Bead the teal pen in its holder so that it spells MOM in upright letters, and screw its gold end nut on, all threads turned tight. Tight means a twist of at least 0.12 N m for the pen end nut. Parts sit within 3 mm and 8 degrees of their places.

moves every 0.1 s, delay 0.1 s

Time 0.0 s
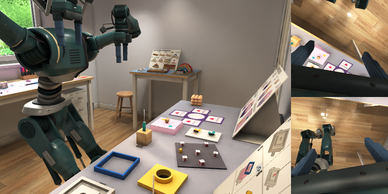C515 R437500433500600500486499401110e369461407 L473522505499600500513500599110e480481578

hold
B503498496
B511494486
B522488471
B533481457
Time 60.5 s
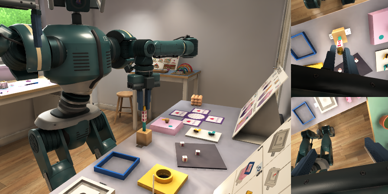C515 R426500370499600500439499421110e354461381 L499559437500600500578500563018e548504495

L500500500500440501500e499496499
L500500500500441501500
L500500500500441500500
L500501500500440500500
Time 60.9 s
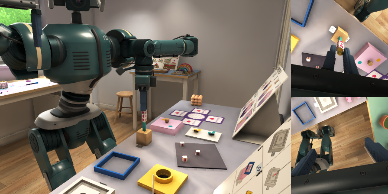C515 R426500370499600500439499421110e354460381 L499559437500600500499500600018e548503495

L500500500500440500500
L500500500500440500500e500496500
L500500500499441500500
L500500500499441500500
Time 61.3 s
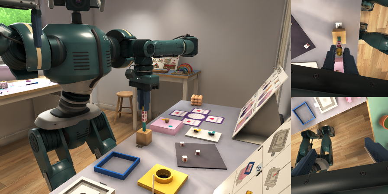C515 R426500370499600500439499421110e354460381 L499559437500600500415500552018e548502495

L500500500500440501500
L500500500500440501500
L500500500500441500500e500496500
L500500500500441500500
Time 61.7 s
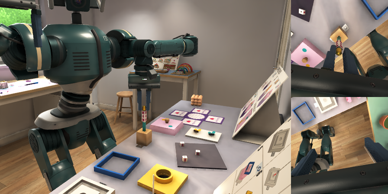C515 R426500370499600500439499421110e354460381 L499559438499600500403500477018e548502495

L500500500500440500500
L500500500500440500500
L500500500500441500500e499495499
L500500500500441500500
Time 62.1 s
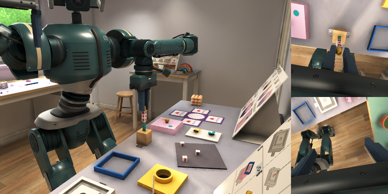C515 R426500370499600500439499421110e354460381 L499559437500600500457500410018e548501495

L500499500500440500500
L500500500499444500500
L500500500499465500500
hold
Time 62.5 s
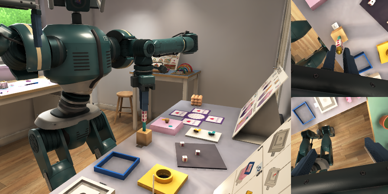C515 R426500370499600500439499421110e354460381 L499559437500600500542500409018e547499495

hold
hold
L500500500501500500482
L500500500501504501500
